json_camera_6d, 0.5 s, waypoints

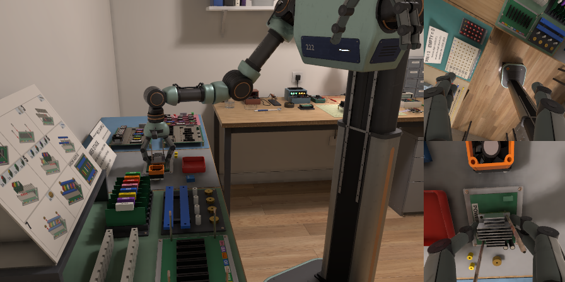R -199 67 1301, 0 95 33, -100 4 -9, 50, tips 0 -34 146, 12 33 147, -12 33 147. L 272 -178 600, 1 94 33, -48 -29 83, 126, tips 0 75 145, 12 -74 147, -12 -74 147. Base. Camera 526, 0 -94 -33
{"right": {"position": [-0.199, 0.067, 1.301], "rotation": [0.100, 0.323, -0.941, -0.995, 0.037, -0.093], "gripper": 0.050, "thumb": [0.000, -0.034, 0.146], "index": [0.012, 0.033, 0.147], "middle": [-0.012, 0.033, 0.147]}, "left": {"position": [0.272, -0.178, 0.600], "rotation": [-0.878, 0.163, -0.449, -0.478, -0.288, 0.830], "gripper": 0.126, "thumb": [0.000, 0.075, 0.145], "index": [0.012, -0.074, 0.147], "middle": [-0.012, -0.074, 0.147]}, "base": [0.000, 0.000, 0.000]}

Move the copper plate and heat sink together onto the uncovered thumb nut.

{"right": {"position": [-0.200, 0.066, 1.301], "rotation": [0.100, 0.323, -0.941, -0.995, 0.037, -0.093], "gripper": 0.030, "thumb": [0.000, -0.017, 0.142], "index": [0.012, 0.019, 0.144], "middle": [-0.012, 0.020, 0.144]}, "left": {"position": [0.271, -0.178, 0.600], "rotation": [-0.878, 0.162, -0.450, -0.478, -0.288, 0.830], "gripper": 0.126, "thumb": [0.000, 0.075, 0.145], "index": [0.012, -0.074, 0.147], "middle": [-0.012, -0.074, 0.147]}, "base": [0.000, 0.000, 0.000]}
